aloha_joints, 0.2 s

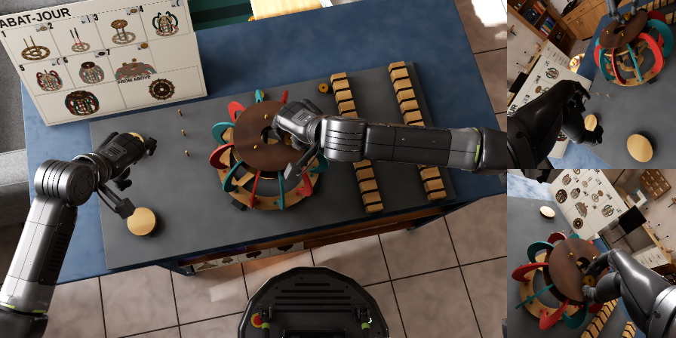R joints 96 9 -96 93 67 -59 51, 470 122 208, 0 0 -100, 75 66 0, 17, tips 15 30 124, 24 62 125, 6 61 125, -10 42 58, -22 41 52. L joints 103 92 -101 105 104 -57 -24, 405 434 211, 0 0 -100, -84 54 0, 41, tips 16 -9 117, 15 -86 118, 6 -43 74, -10 -41 66, -22 -39 59. Torso joints 323. Base. Camera 138 190 1165, 27 1 -96, 0 -100 -1
[1.797, 1.603, -1.756, 1.835, 1.814, -0.990, -0.412, 0.42, 0.016, -0.009, 0.117, 0.015, -0.086, 0.118, 0.006, -0.043, 0.074, -0.010, -0.041, 0.066, -0.022, -0.039, 0.059, 1.682, 0.163, -1.675, 1.617, 1.162, -1.022, 0.892, 0.18, 0.015, 0.030, 0.124, 0.024, 0.062, 0.125, 0.006, 0.061, 0.125, -0.010, 0.042, 0.058, -0.022, 0.041, 0.052, 0.323, 0.000, 0.000, 0.000]

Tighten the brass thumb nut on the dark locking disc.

[1.798, 1.604, -1.756, 1.834, 1.816, -0.991, -0.415, 0.42, 0.016, -0.010, 0.116, 0.015, -0.086, 0.118, 0.006, -0.044, 0.074, -0.010, -0.041, 0.066, -0.021, -0.039, 0.059, 1.668, 0.054, -1.652, 1.605, 1.008, -1.337, 1.386, 0.02, 0.017, 0.036, 0.122, 0.024, 0.059, 0.125, 0.006, 0.059, 0.124, -0.010, 0.042, 0.058, -0.021, 0.041, 0.052, 0.323, 0.000, 0.000, 0.000]
